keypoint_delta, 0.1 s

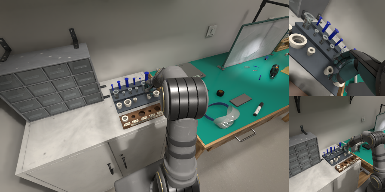R 29 551 560, 0 100 0, -40 0 92, 34, tips 13 16 105, 20 63 105, 5 63 105. Base. Head -24 46. Camera 603, 0 72 69, 100 0 0

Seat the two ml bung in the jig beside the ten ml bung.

R500502500499500505502500497t500500500i500500500m500500500
